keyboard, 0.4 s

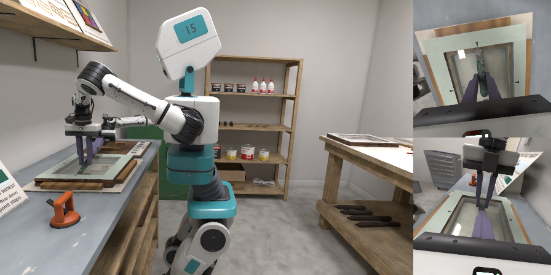R -509 329 1083, 4 39 -92, -100 0 -5, 0. L -503 344 1005, 0 100 0, -100 0 -5, 22. Base. Camera 412, 1 21 98, 100 -4 0

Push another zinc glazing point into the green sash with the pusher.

R> f2 s4 L> x22
